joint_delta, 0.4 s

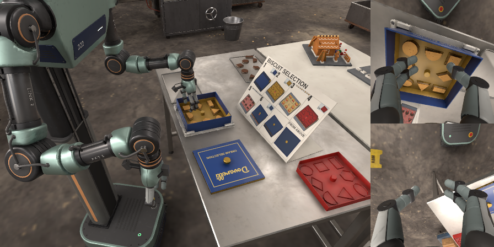R joints -1 27 113 29 -110 -79, 402 -340 185, 0 0 -100, 0 100 0, 50, tips 0 -34 145, 12 33 146, -12 33 146. L joints -4 -1 104 -1 -98 -51, 398 233 91, 2 0 -100, -63 78 -1, 58, tips 0 38 145, 12 -37 147, -12 -37 146. Torso joints 936. Base. Camera 584 -742 822, -16 74 -65, 98 18 -4

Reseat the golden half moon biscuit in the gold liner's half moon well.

R500500500500500500499t500500500i500500500m500500500 L495502445505549466501t500500500i500500500m500500500 B500500500
